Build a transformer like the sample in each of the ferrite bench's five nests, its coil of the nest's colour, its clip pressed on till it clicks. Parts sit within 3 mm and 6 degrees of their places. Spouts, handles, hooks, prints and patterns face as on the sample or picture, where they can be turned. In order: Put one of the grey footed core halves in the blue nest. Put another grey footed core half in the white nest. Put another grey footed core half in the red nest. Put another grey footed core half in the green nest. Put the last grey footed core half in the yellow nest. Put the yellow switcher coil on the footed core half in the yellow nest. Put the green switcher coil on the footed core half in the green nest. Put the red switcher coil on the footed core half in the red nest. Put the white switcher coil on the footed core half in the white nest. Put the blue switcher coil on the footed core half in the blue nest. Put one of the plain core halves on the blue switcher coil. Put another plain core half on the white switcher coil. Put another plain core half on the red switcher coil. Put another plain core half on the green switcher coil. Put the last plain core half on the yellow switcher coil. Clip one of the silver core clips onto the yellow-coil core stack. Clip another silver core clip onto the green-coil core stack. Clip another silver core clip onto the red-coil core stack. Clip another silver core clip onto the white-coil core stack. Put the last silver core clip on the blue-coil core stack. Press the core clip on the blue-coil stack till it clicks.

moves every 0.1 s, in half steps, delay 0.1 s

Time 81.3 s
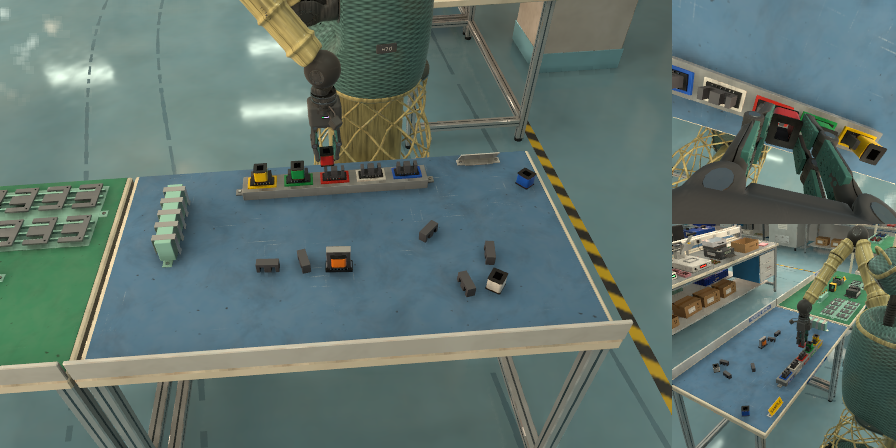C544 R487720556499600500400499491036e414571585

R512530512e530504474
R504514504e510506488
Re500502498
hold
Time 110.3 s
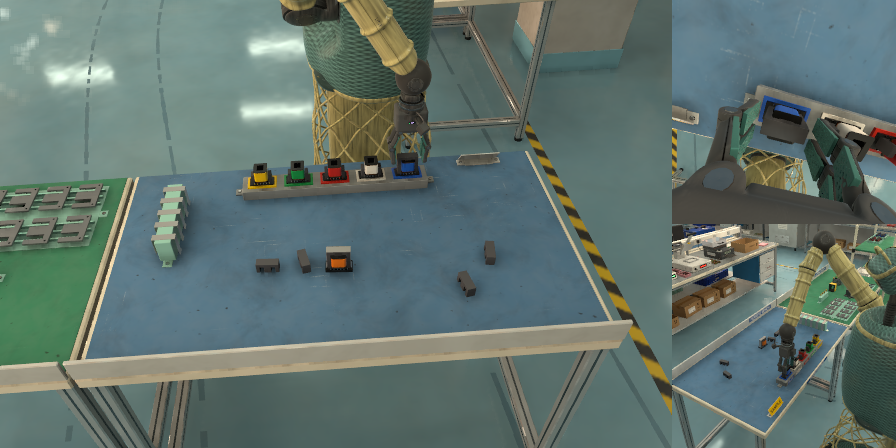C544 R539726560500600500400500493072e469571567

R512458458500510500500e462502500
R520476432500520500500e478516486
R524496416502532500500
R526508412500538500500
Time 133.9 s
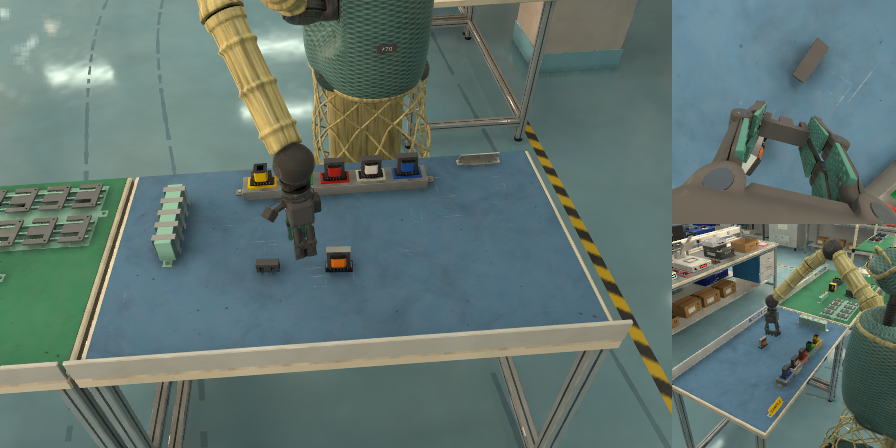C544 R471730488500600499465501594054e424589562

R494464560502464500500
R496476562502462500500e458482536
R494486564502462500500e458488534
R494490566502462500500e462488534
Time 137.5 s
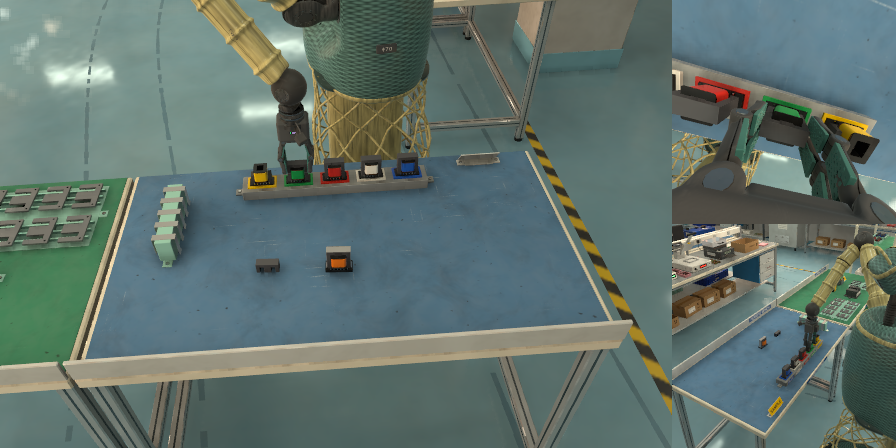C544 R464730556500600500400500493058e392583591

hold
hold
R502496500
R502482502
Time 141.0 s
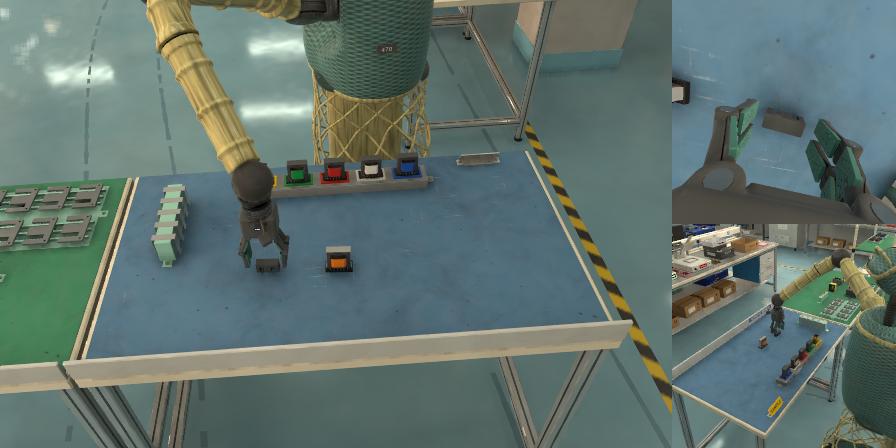C544 R450744481500600500400500500074e401611562

R500518500
R500510500e496508498
R500504500e496506498
Re498502500
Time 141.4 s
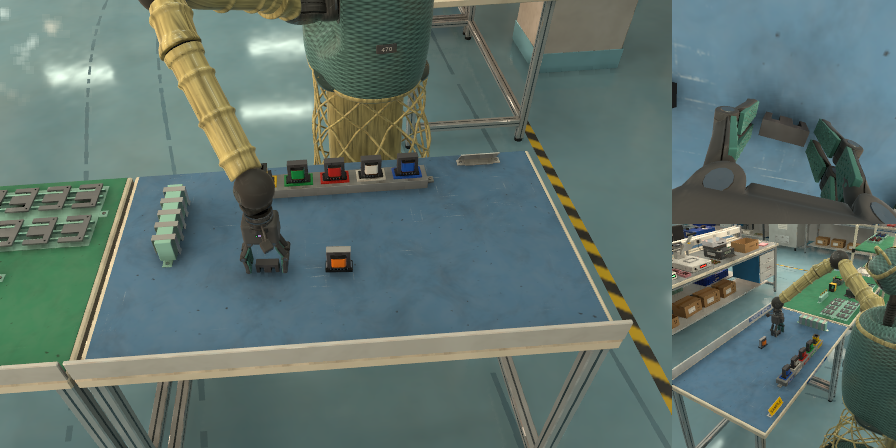C544 R449747481500600500400500500074e401613561

R502500500
R502500502500500500460
R502498502500500500460
R500498500500500500460
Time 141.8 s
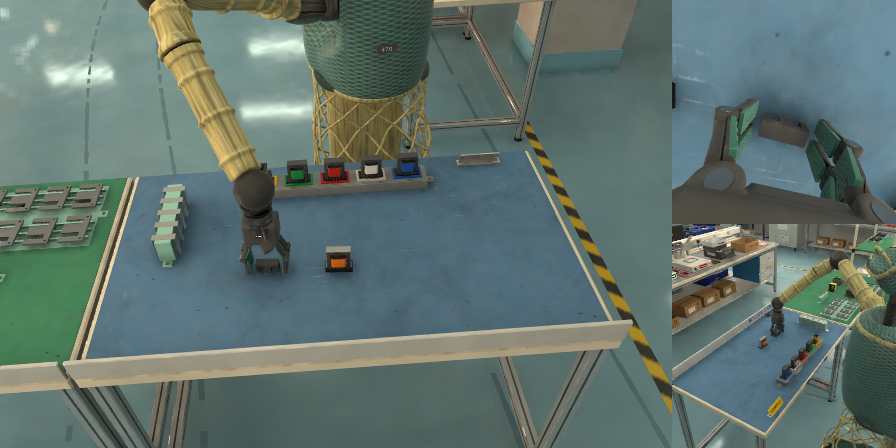C544 R449747481500600500400500500069e401613561

R500500500500500500460
R502500500500500500490
R502500500500500500490
R502496502500500500490
R500484508
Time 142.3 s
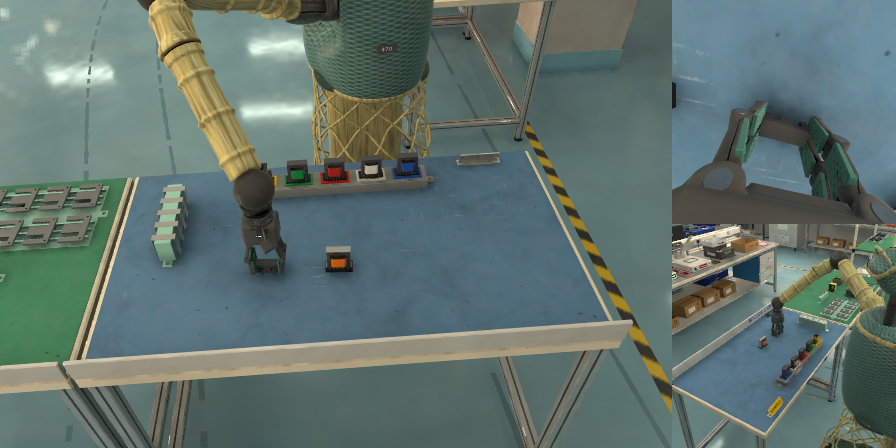C544 R450747481500600500400500500054e401612561

R498468518
R494454550e470466540
R490450580e456454560
R486454598500498500500e454452568
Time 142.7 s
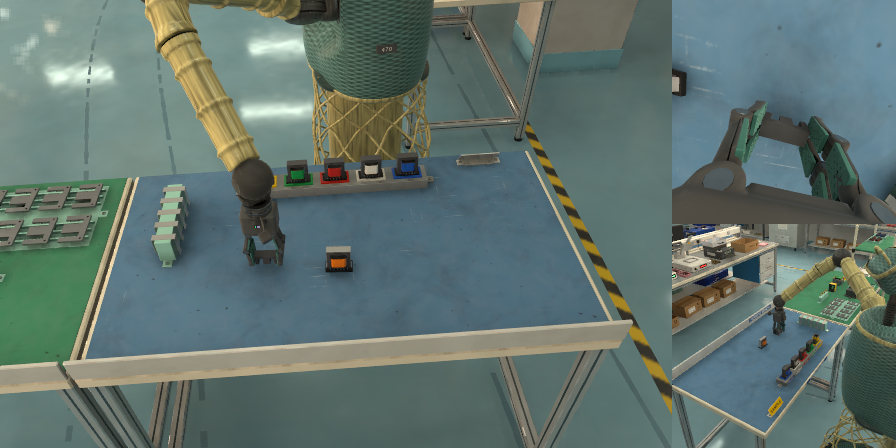C544 R448738492500600499400500500054e395605569

R486460604502496500500e454456572
R486462606502496502500e452462574
R486462606502496502500e454466576
R486462606e454468580
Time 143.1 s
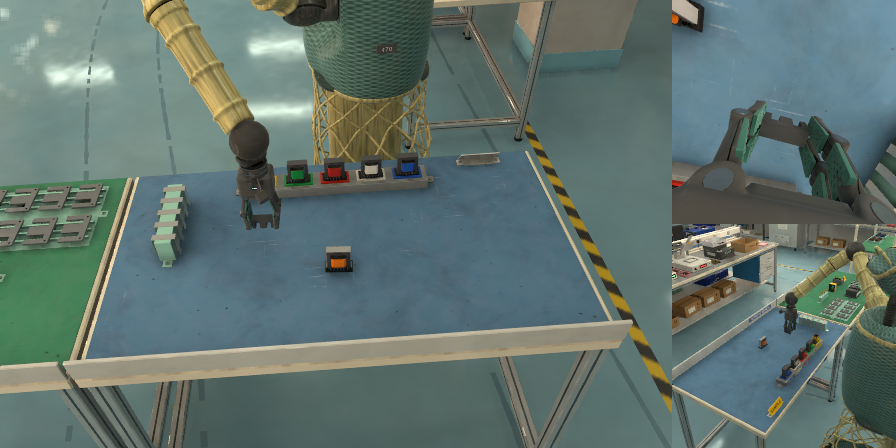C544 R445730514500600499400500496054e384596586

R486462606502498500500e456472584
R486462606502496500500e458474586
R486464606e458478590
R486472606502498502500e464482586
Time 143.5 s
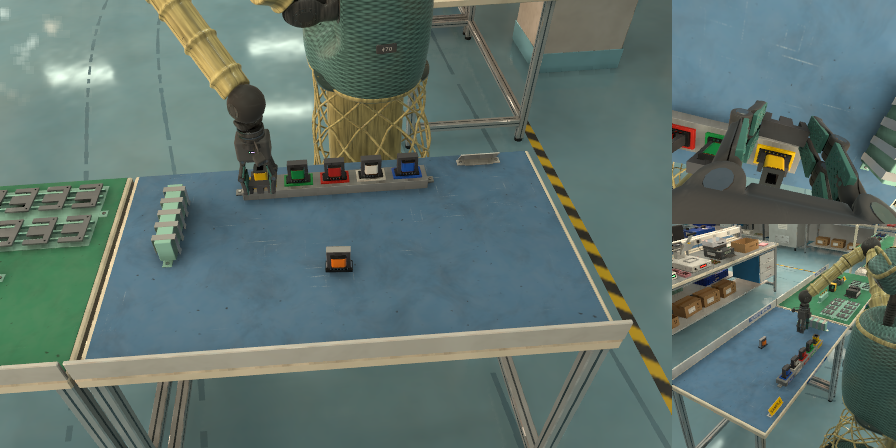C544 R442723535501600499400501495054e374590606

R486486600502496502500e470488576
R492504570e482494544
R496518538
R498518514
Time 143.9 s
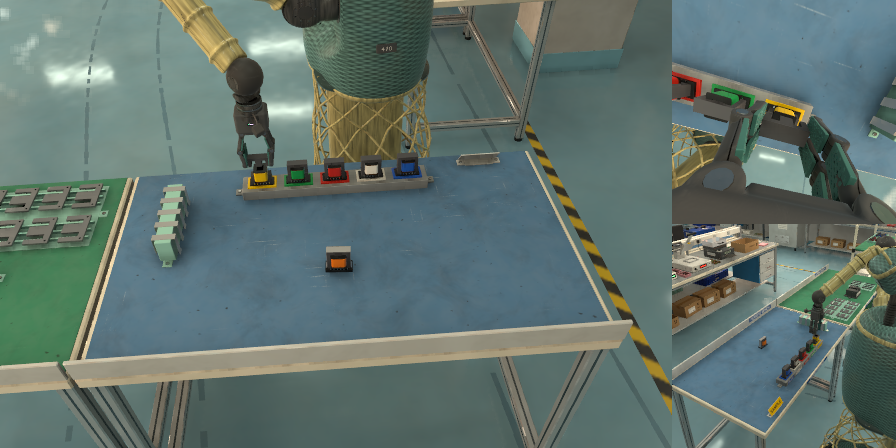C544 R440721553500600499400500493054e370589616

R500506504502500500500
hold
hold
R500504502
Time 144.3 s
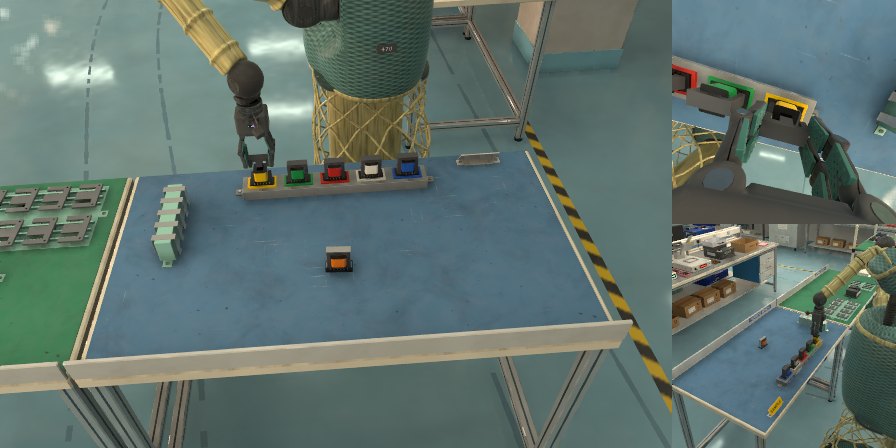C544 R440723554500600500400500493054e370589616

R500510502
R500514502
R502514500
R502512500
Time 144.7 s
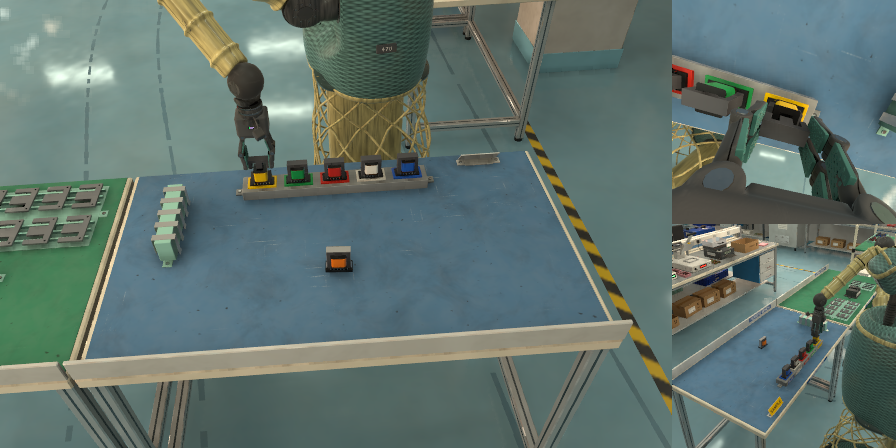C544 R439726554500600500400500493054e370590614

R502514500e498510492
R500514500e496512492
R500512500
R500508500
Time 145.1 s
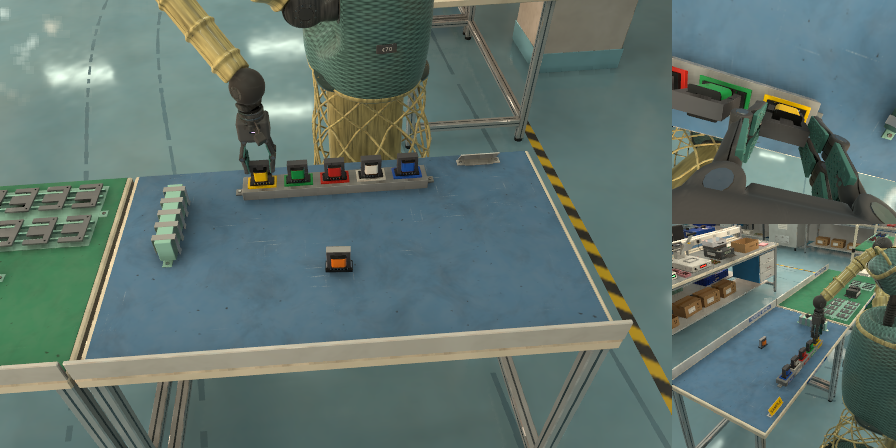C544 R439729554500600500400500493054e370592612

R502506502
hold
R502500500
hold
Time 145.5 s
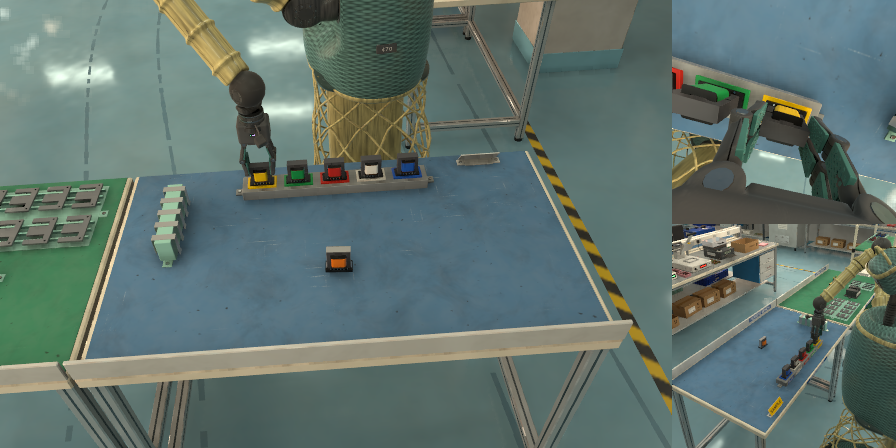C544 R440730554500600500400500493054e370592611

R500500500
R500500500500500500515
hold
hold
hold
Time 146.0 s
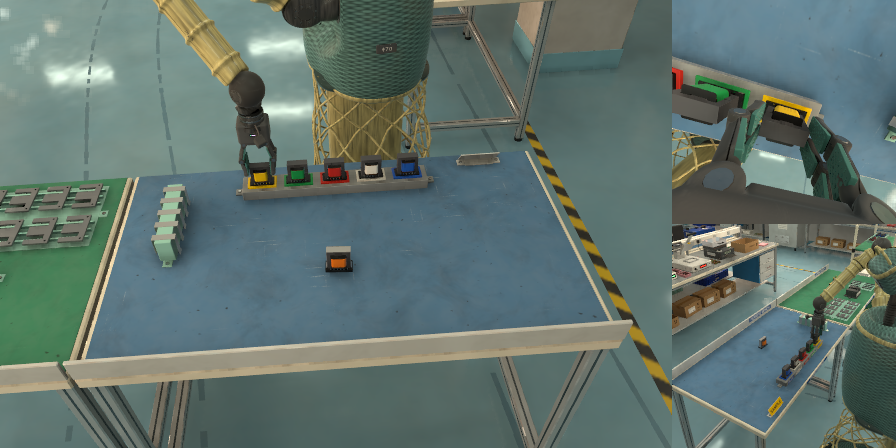C544 R439730554500600500400500493070e370592611

R502496502
R502480502
R496464500500500500509e496488528
R474460494e484494544
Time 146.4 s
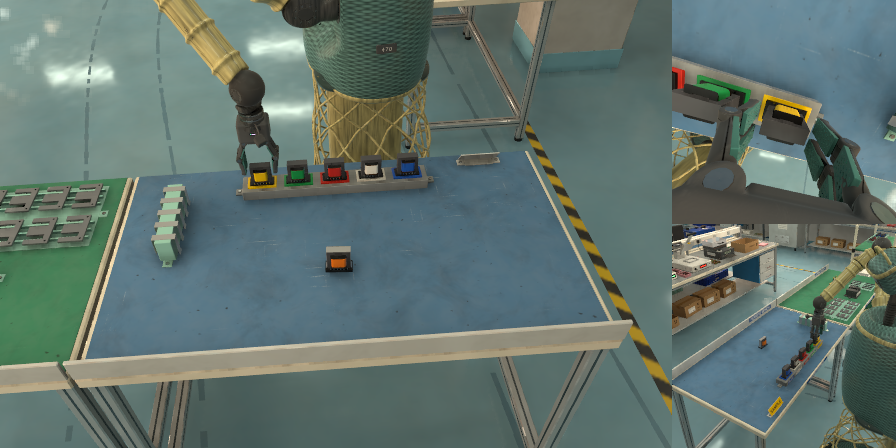C544 R439727554500600500400500493073e370590614

R452468488e488488548
R440482484e528450528
R438492484e558424508
R440494484e560430500
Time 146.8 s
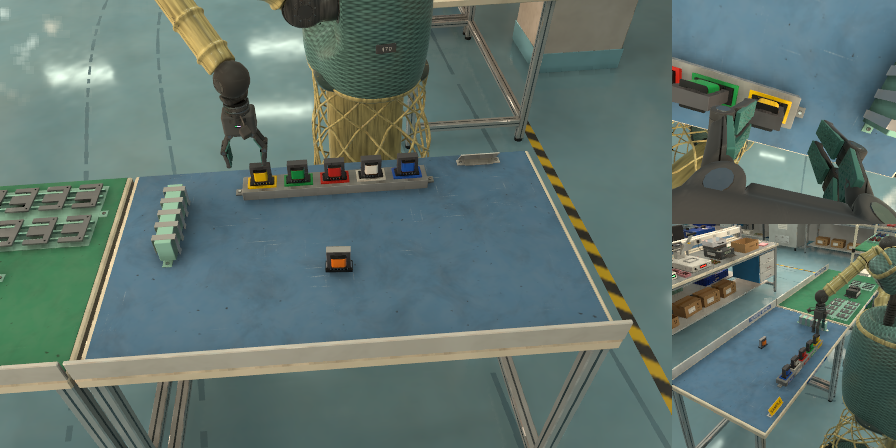C544 R428722551501600500400501492079e374581621

R428494482e548448498
R406496478500502502500e536462500
R392500472e524476500
R394502472e510492500
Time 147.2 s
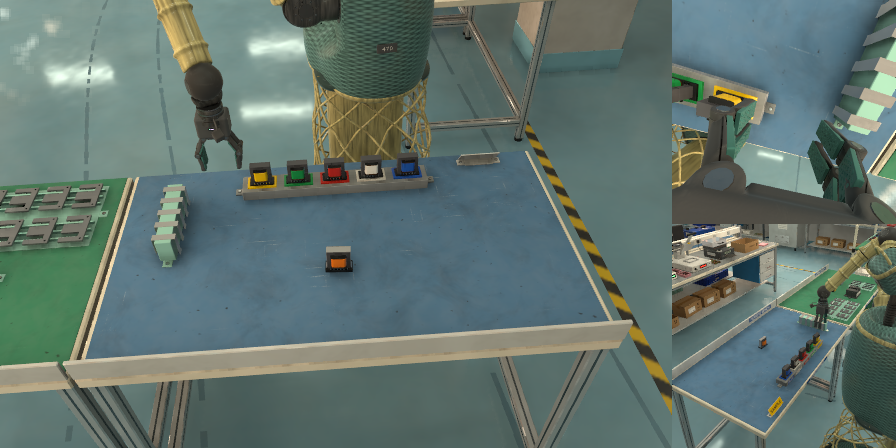C544 R410721547501600500400501493079e381573621

R396506474e508496488
R398514476e516496470
R420526480e522498458
R452534486e522504454
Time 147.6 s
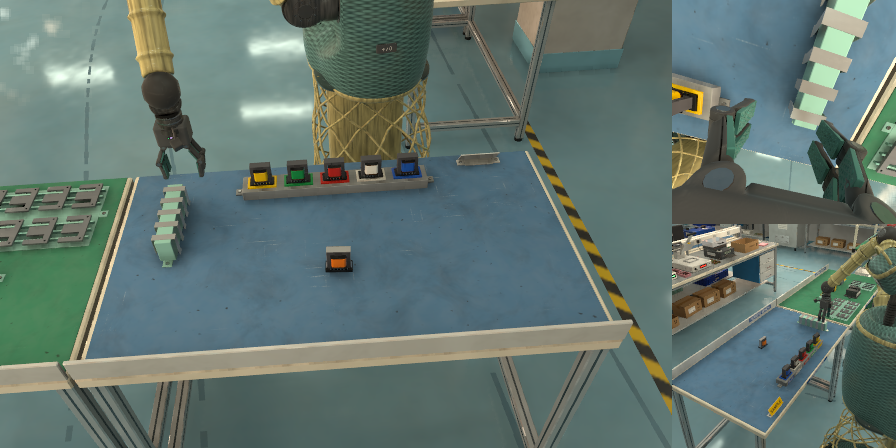C544 R387724541501600500400501493079e383574617

R480526494e518502464
hold
hold
hold
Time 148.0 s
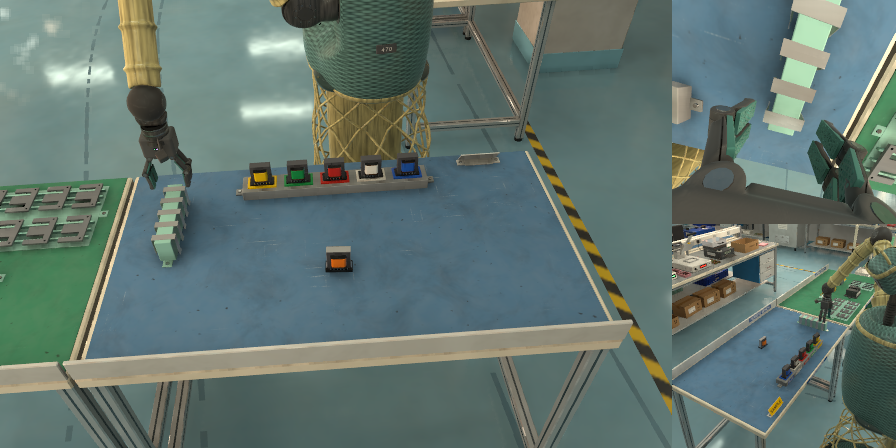C544 R383728539500600500400500493079e385574612

R502502500
R500514500
R500526500
R502530498
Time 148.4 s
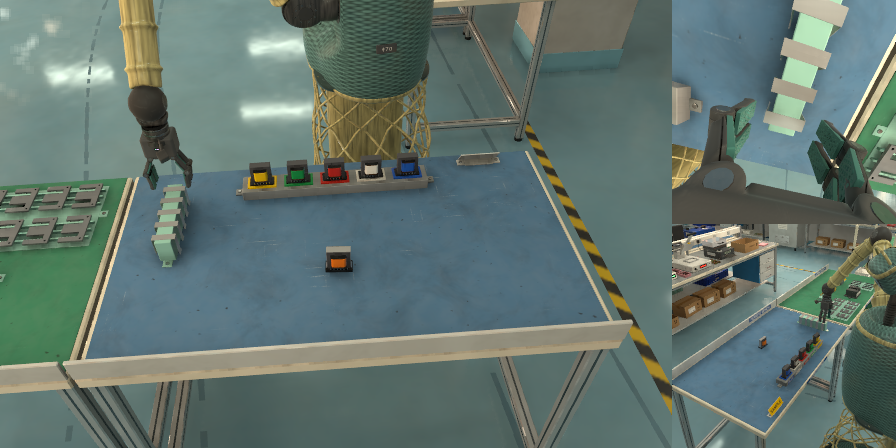C544 R383730540500600500400500494079e385576610

R502530498
R502526500
R502518502
R502510502
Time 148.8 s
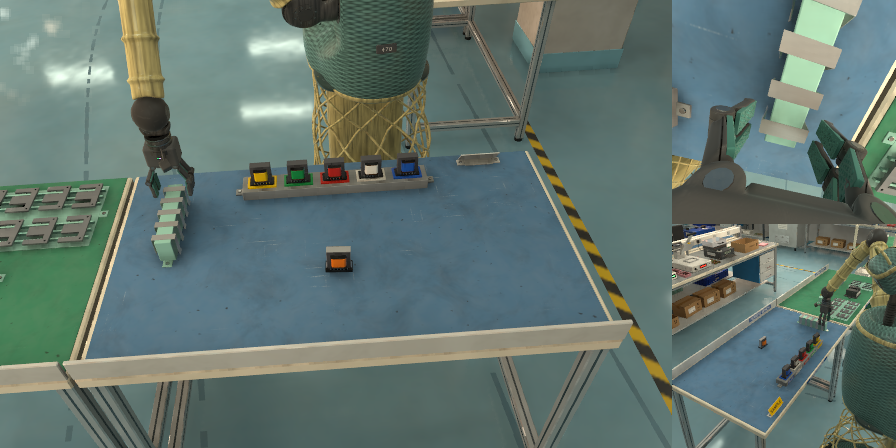C544 R383737539500600500400500493079e385579606

hold
hold
R500500500500500500460
R500500500500500500460
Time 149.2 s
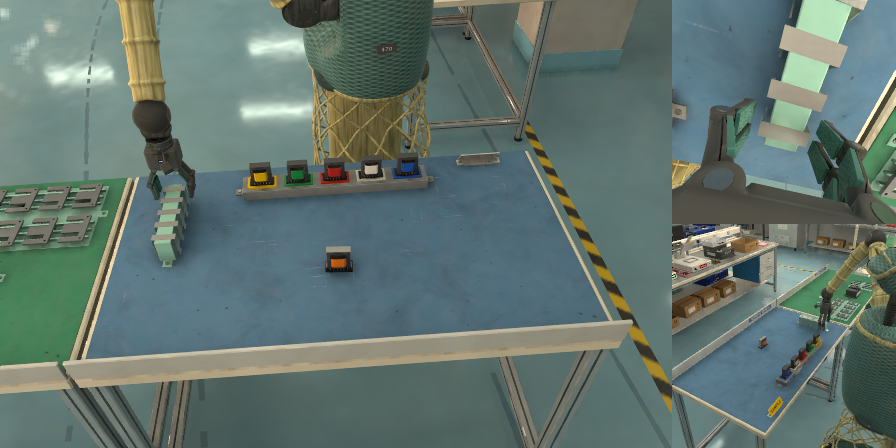C544 R383738539500600500400500493079e385579605

R502500500500500500460
R502498500500500500460
R502496500500500500490
R500482502500500500490
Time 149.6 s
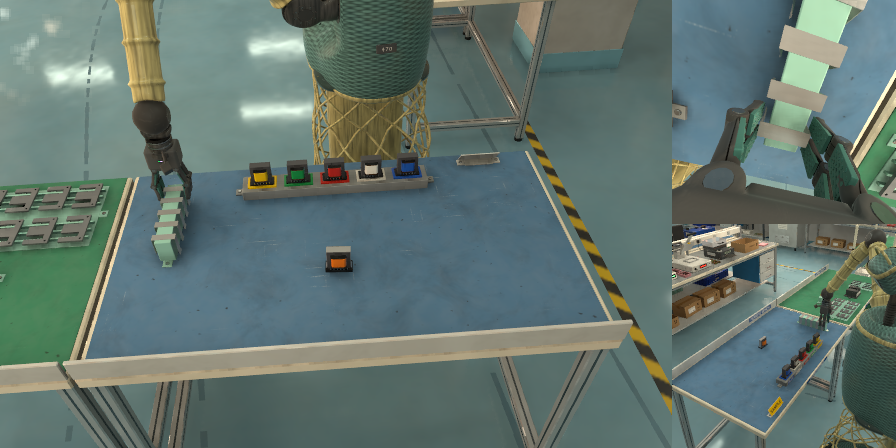C544 R383738539500600500400500493059e385579605

R500460502500500500490e502480530
R502432502e518460536
R508416504e550440526
R530422506e568434516
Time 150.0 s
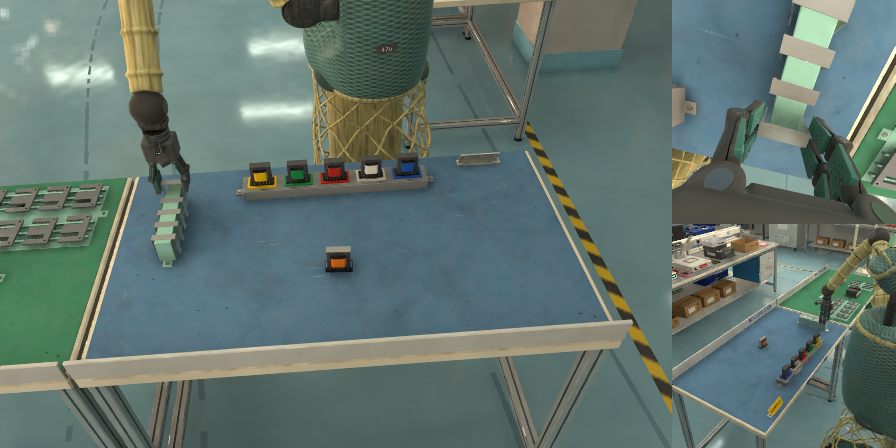C544 R383727540500600500400500493059e390570612

R556440512
R580458520
R594472524500500500500
R602482524
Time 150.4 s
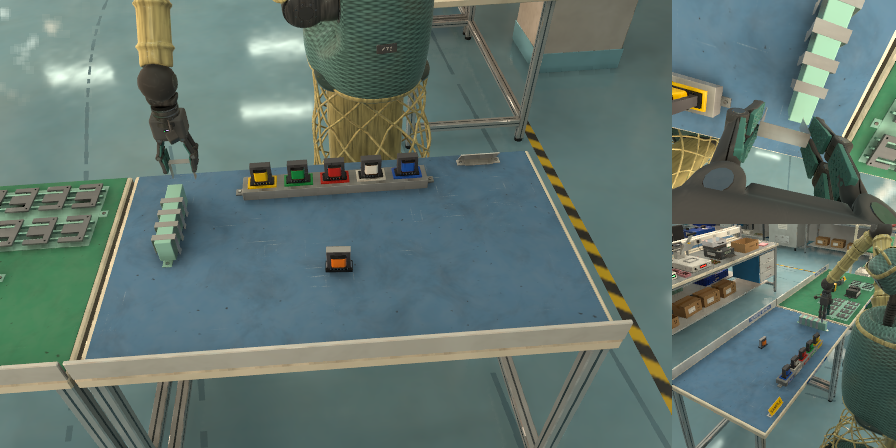C544 R397715543500600500400500493059e405559613

R606486526
R606486526e556470502
R604488526500498498500
R602492526
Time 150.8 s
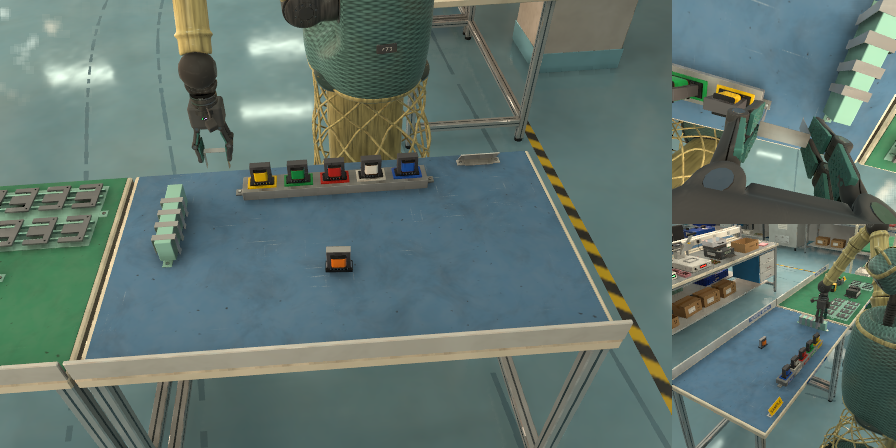C544 R420712549499600500400499493059e420551613

R600496524
R578506518
R548514512
R520514506
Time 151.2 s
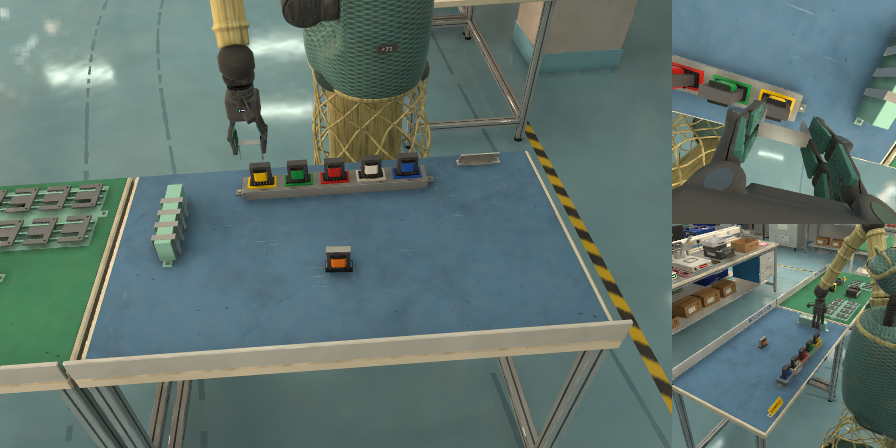C544 R438712554499600500400499493059e432548609

hold
hold
hold
R502506500498500498500
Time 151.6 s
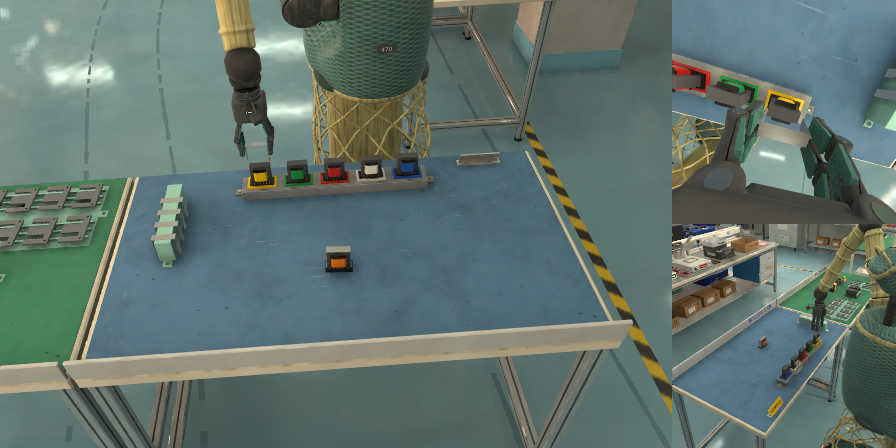C544 R440714554500600500400500493059e432549609

R500514500
R500518502500500498500
R502520500
R502526500
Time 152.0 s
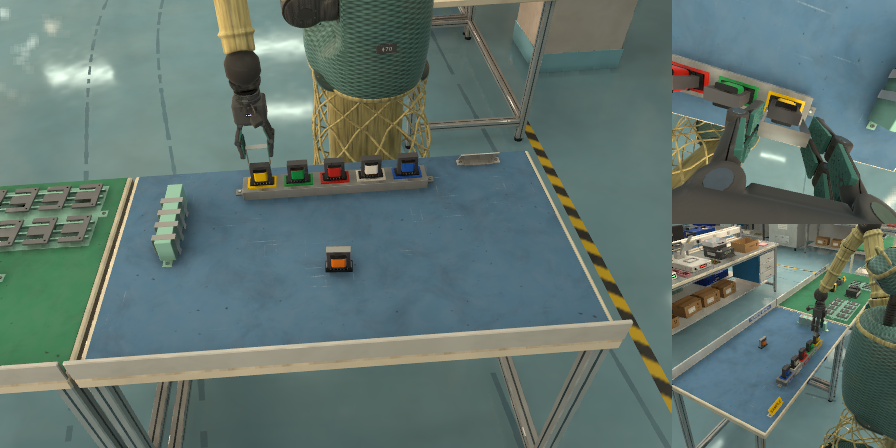C544 R440717554502600500400502493059e430551605

R500532500
R500536500
R500538500
R500534500
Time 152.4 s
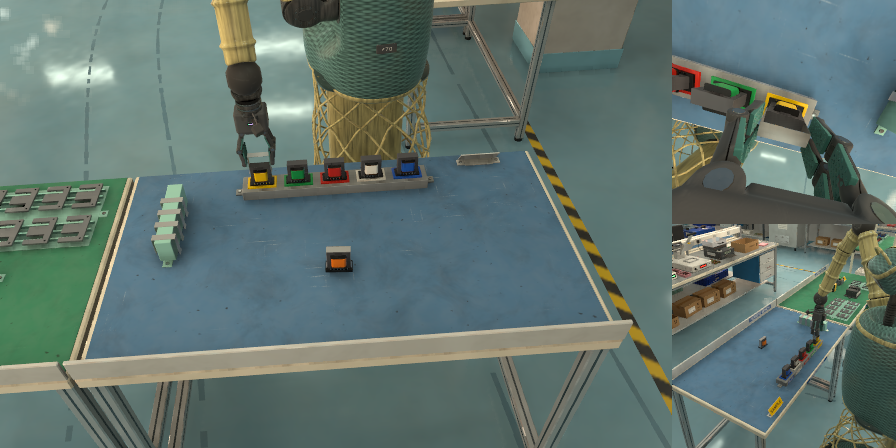C544 R440724554502600500400502493059e432555597

R502528500
R502520502
R500516500
R500514500
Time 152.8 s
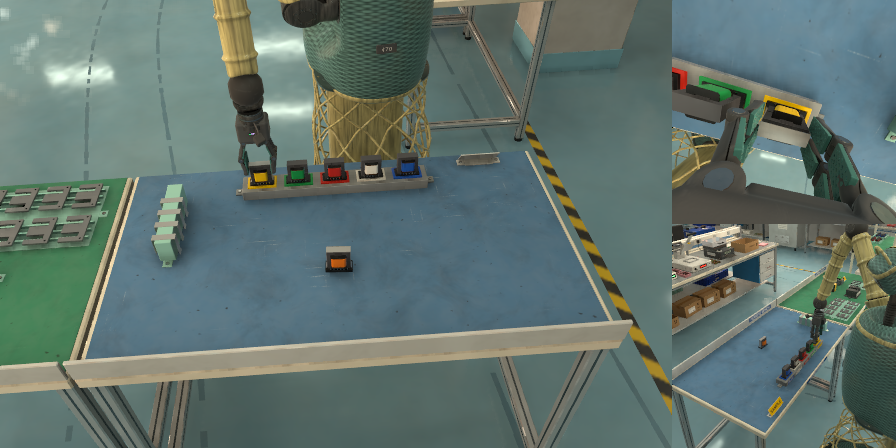C544 R440730554501600499400501493059e433558591

R500516500
R500518502
hold
R500508502
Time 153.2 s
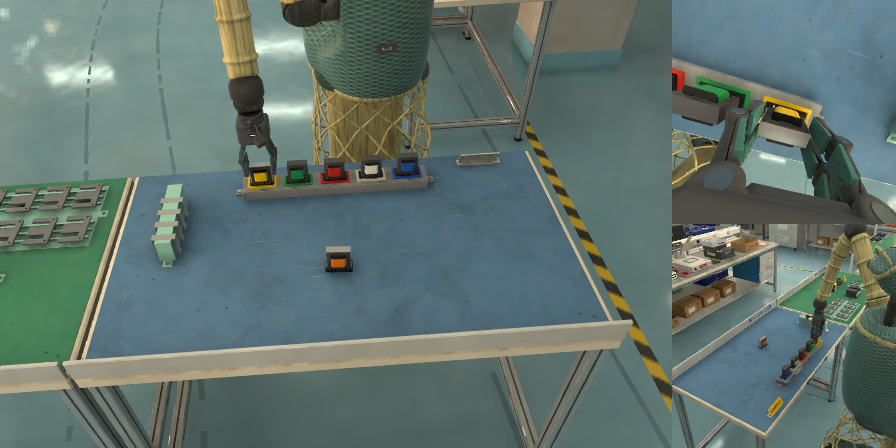C544 R440730554501600499400501493059e434558591

R500500502
R500494502
R500490502
R502490502500500500500
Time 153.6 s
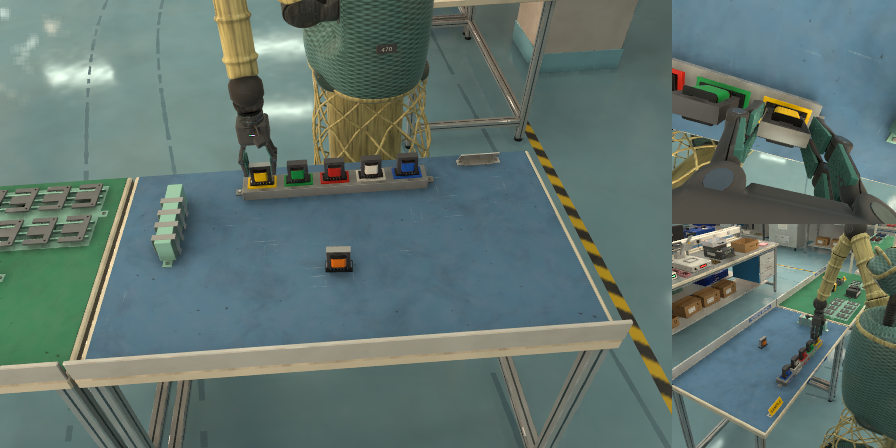C544 R440730554502600499400502493059e433557592

hold
hold
R500500502
R500504502
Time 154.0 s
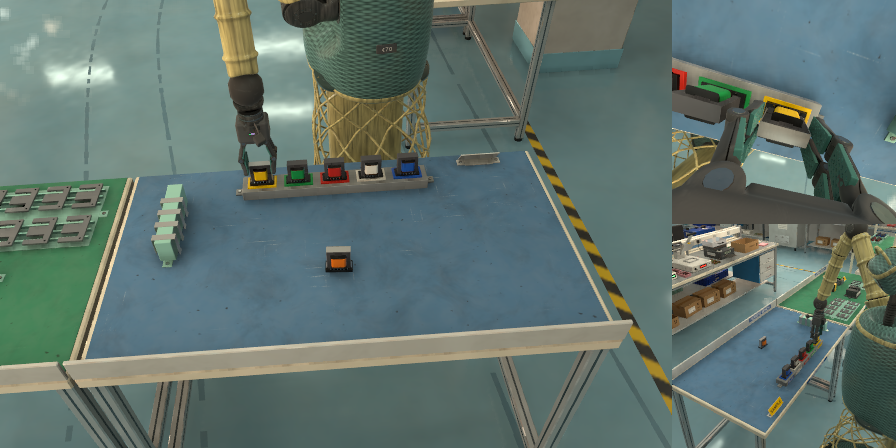C544 R440730554502600499400501493059e433557592

R500504502
R502502502
R502500502
hold
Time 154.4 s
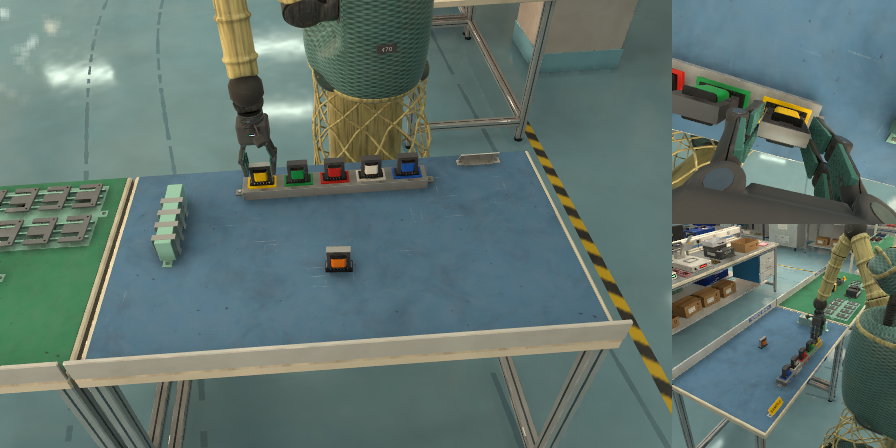C544 R440730554501600499400501493059e434558591

hold
R500500502500500500515
hold
R502500500
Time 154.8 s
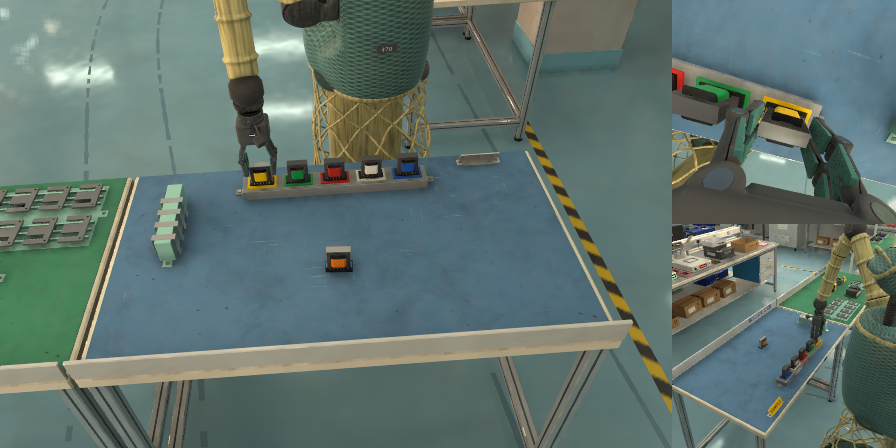C544 R439730554501600499400501493075e434558591

hold
R500492500
R500476500
R492464498500500500504
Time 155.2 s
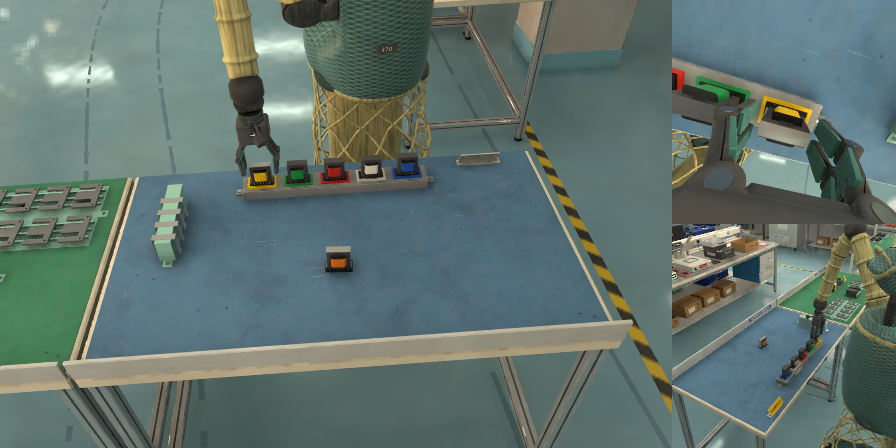C544 R439729554501600499400501493074e433556593

R476460490e460486546
R452470478e444496540
R428484466
R414492460502502500500
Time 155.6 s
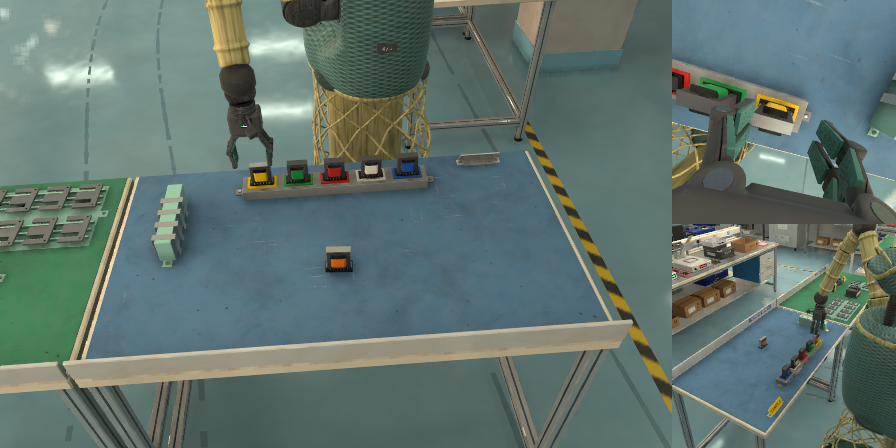C544 R432722550502600499400501493078e422555602

R410496458
R408498458500500502500
R408500458500500504500
R410500458e448530504
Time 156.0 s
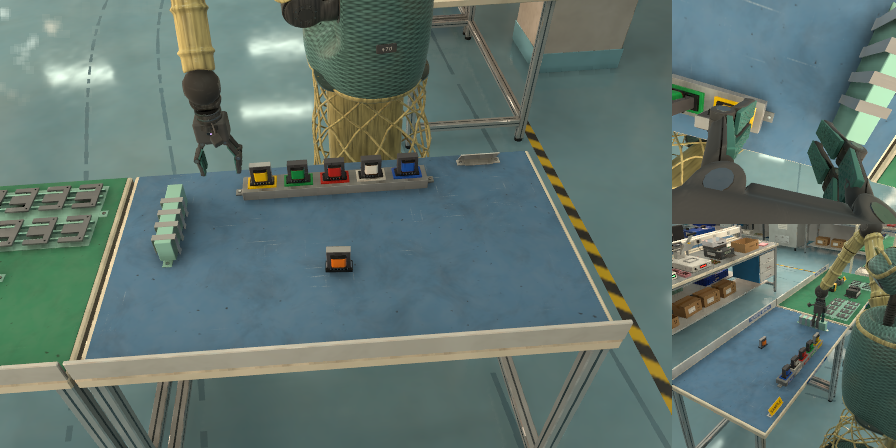C544 R412721541502600500400502493078e408561604

R410502458
R410508460
R414518460
R434526468500502502500
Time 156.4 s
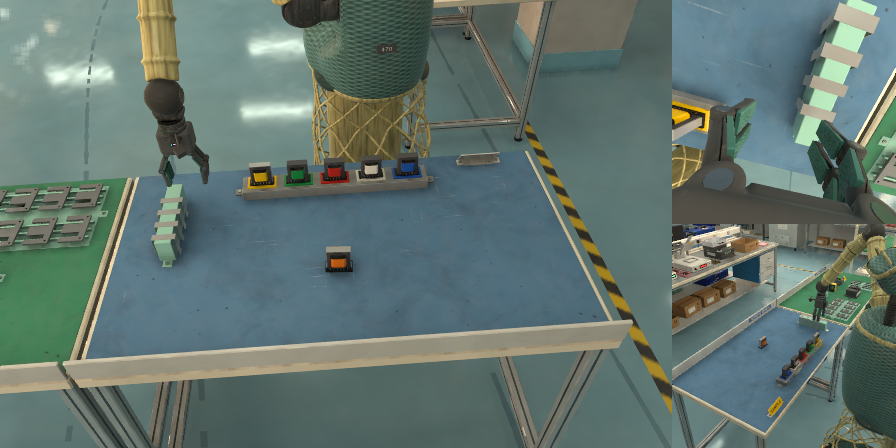C544 R392723532501600500400501493078e395570604

R462530480
R484522492
R498508498
hold
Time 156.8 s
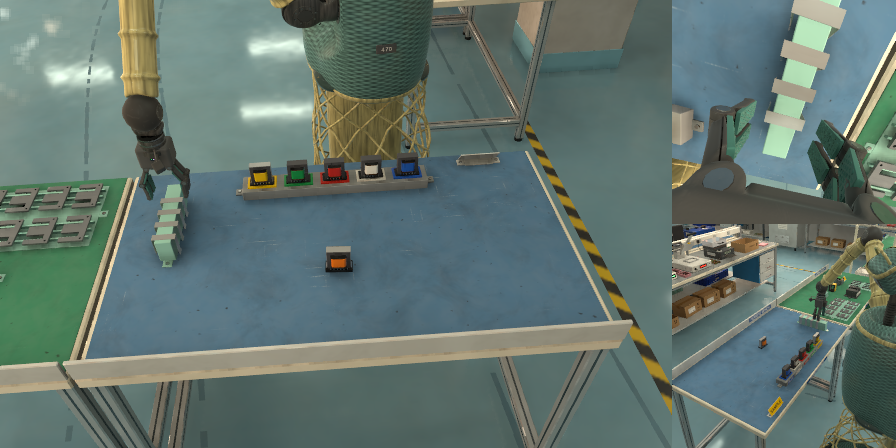C544 R384728528501600500400501494078e392575601

hold
hold
R500512500500498502500
R502524500
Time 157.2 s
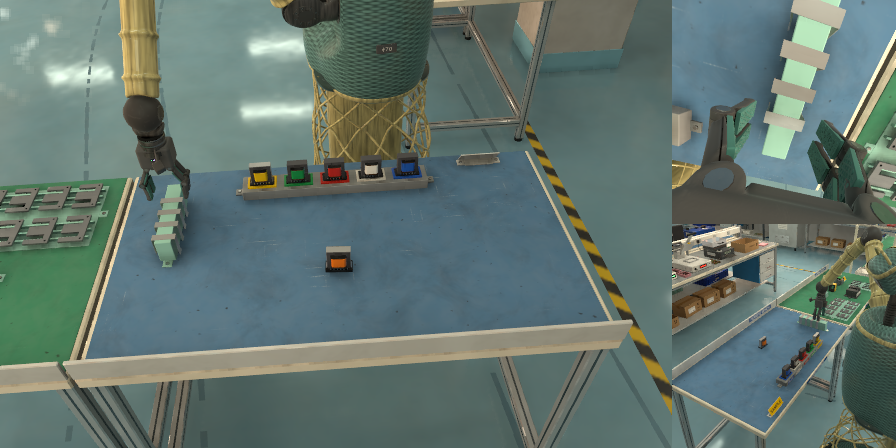C544 R384729528500600500400500494078e393575600

R502532500500498500500
R500532500e488520486
R500526502e490516488
R502516500e496510492
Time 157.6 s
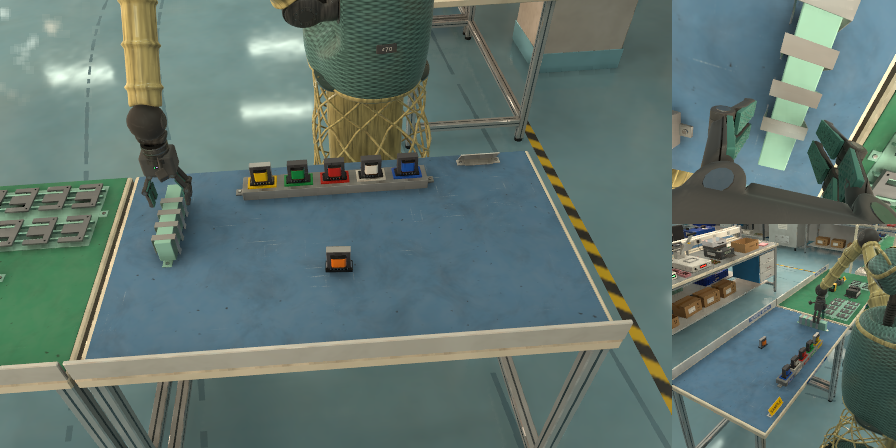C544 R384736528500600500400500493078e392579596

R502508500
R502504502
hold
hold
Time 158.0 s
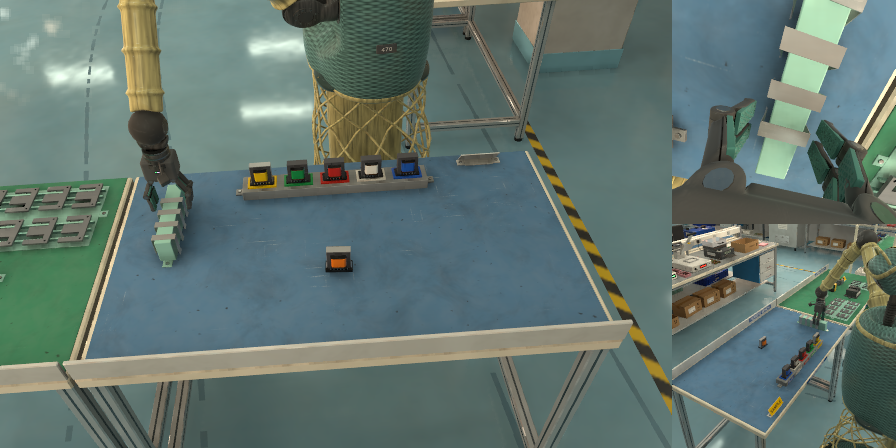C544 R384738528500600500400500493078e391580595

R502498500500500500460
R502498500500500500460
R502498500500500500460
R500500500500500500460
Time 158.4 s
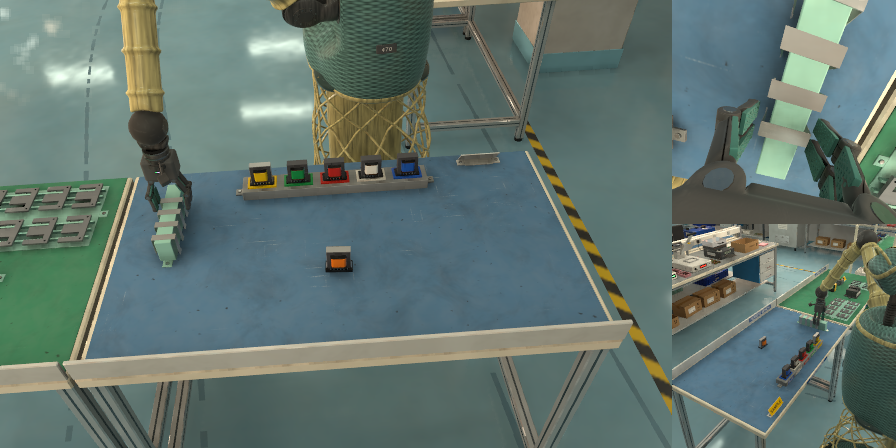C544 R384738528500600500400500493059e391580595

R500496500500500500490
R502482500500500500490
R502464500500500500490
R502440502
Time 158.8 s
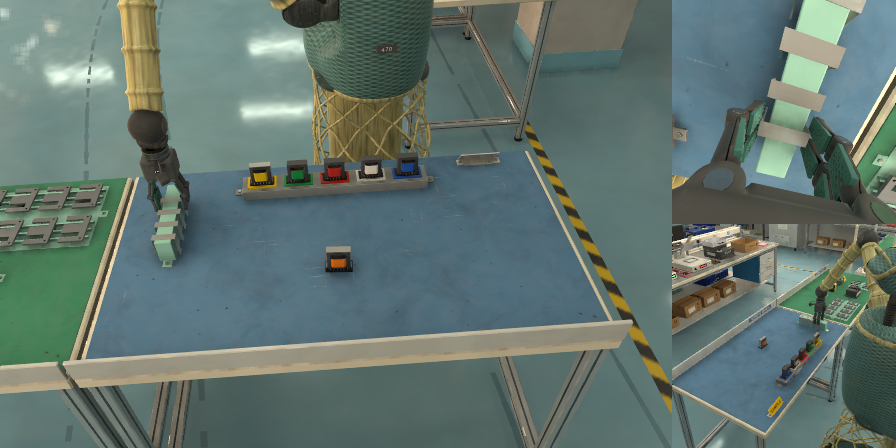C544 R384735528500600500400500493059e392578597

R504424504
R522432508
R546450516e528460526
R570468522e540460516
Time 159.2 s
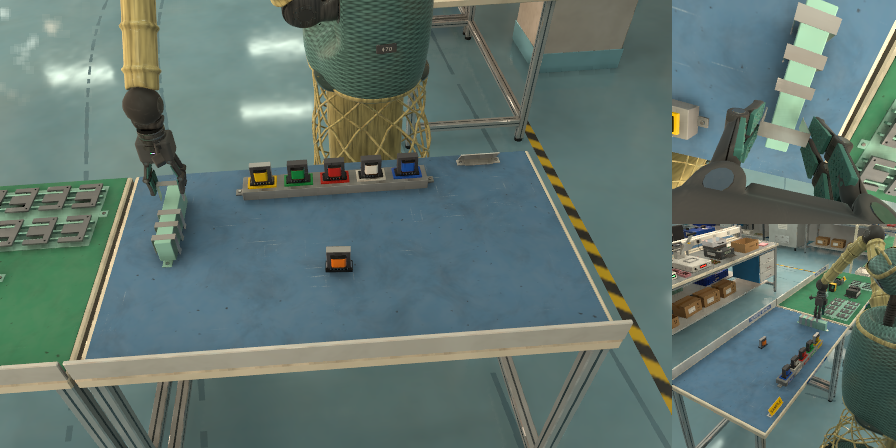C544 R387721529500600500400500493059e396568605

R586476528e552458508
R596480534500500500500e558460504
R598482534e556462504
R596484532e556466504
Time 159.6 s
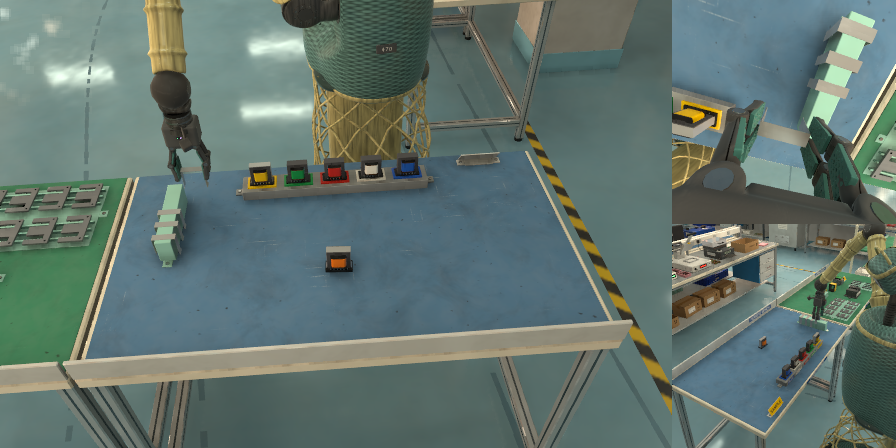C544 R406716536499600500400499493059e410559606

R596484532e556468506
R598484532e558470506
R598484532e558472508
R596484532e558474508
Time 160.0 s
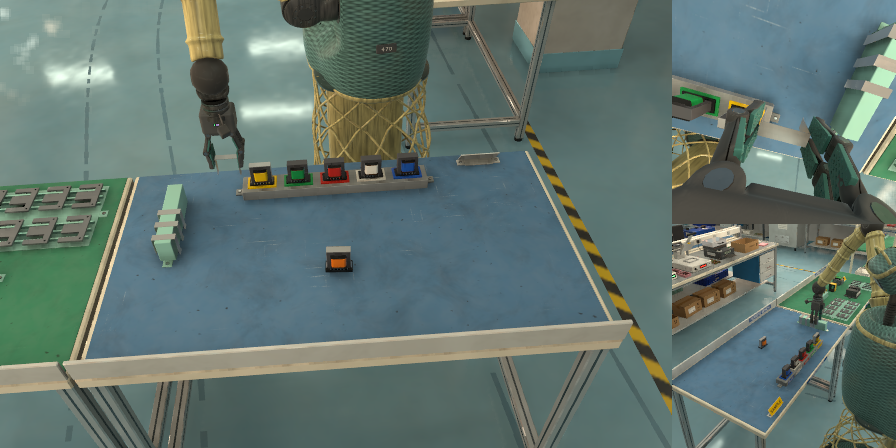C544 R427713543499600500400499493059e424552607

R596484532e558474510
R596486530e558476510
R596488530e558480508
R594496530e558486500
